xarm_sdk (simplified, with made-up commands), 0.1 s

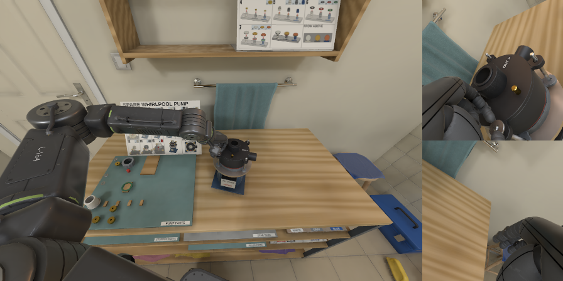R 419 -385 383, 0 0 -100, 100 0 0, 81, tips 13 -10 103, 18 89 104, 3 90 105, -11 90 102, -24 88 86. L 486 110 218, 0 0 -100, -90 43 0, 6, tips 15 -25 91, 15 -51 92, 6 -37 54, -8 -35 48, -18 -34 44. Base. Head 18 42. Camera 132 25 610, 71 23 -67, 31 -95 0
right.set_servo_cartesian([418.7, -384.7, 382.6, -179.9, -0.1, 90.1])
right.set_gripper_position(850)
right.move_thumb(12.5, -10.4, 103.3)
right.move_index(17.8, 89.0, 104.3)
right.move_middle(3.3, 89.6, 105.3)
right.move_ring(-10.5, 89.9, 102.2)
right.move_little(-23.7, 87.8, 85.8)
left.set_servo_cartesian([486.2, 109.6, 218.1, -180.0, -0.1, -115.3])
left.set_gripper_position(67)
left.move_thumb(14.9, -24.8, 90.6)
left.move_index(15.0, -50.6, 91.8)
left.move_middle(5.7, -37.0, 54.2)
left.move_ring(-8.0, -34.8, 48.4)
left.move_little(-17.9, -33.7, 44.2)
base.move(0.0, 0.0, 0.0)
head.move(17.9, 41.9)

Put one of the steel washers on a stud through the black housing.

right.set_servo_cartesian([418.8, -384.8, 382.5, -179.9, 0.0, 90.1])
left.set_servo_cartesian([486.1, 109.5, 213.6, -180.0, -0.1, -115.3])
left.set_gripper_position(0)
left.move_thumb(15.5, -29.3, 88.8)
left.move_index(16.2, -46.3, 89.6)
left.move_middle(5.7, -37.0, 54.1)
left.move_ring(-8.1, -34.5, 48.9)
left.move_little(-17.6, -33.3, 44.5)
